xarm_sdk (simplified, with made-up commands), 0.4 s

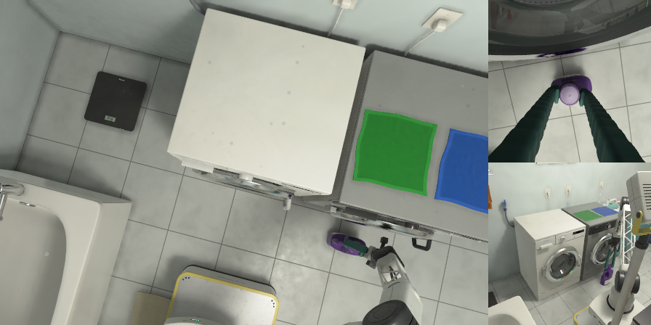R 646 -553 283, 0 0 -100, -29 -96 0, 56. Camera 730 49 2171, 10 2 -99, 25 -97 1
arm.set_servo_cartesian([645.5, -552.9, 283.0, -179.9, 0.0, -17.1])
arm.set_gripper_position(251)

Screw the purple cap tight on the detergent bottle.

arm.set_servo_cartesian([646.0, -553.7, 274.7, -180.0, 0.1, -44.4])
arm.set_gripper_position(208)
